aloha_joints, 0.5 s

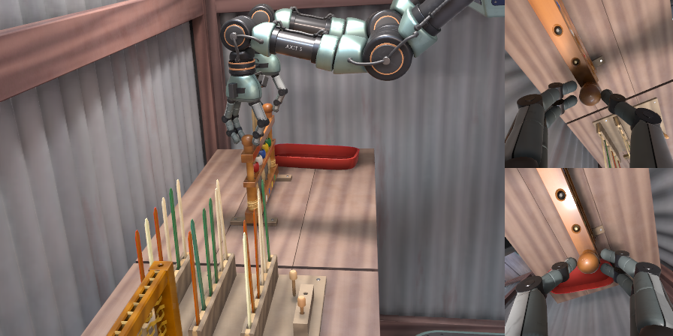R joints 40 -11 63 -8 -104 25, 612 -144 218, 0 0 -100, 94 -34 0, 33, tips 0 -26 146, 12 25 147, -12 24 147. L joints 41 -12 63 -9 -104 -25, 614 138 219, 0 0 -100, -86 51 0, 33, tips 0 25 146, 12 -25 147, -12 -24 146. Torso joints 857. Base. Camera 349 1373 613, 19 -92 -35, -98 -18 -7
[0.712, -0.204, 1.093, -0.160, -1.807, -0.437, 0.26, 0.000, 0.025, 0.146, 0.012, -0.025, 0.147, -0.012, -0.024, 0.146, 0.706, -0.191, 1.105, -0.148, -1.815, 0.434, 0.26, 0.000, -0.026, 0.146, 0.012, 0.025, 0.147, -0.012, 0.024, 0.147, 0.857, 0.000, 0.000, 0.000]

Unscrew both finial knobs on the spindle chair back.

[0.716, -0.203, 1.084, -0.157, -1.806, -1.492, 0.26, 0.000, 0.025, 0.145, 0.012, -0.025, 0.147, -0.012, -0.024, 0.146, 0.708, -0.195, 1.101, -0.157, -1.814, 1.490, 0.26, 0.000, -0.025, 0.146, 0.012, 0.024, 0.146, -0.012, 0.024, 0.146, 0.857, 0.000, 0.000, 0.000]
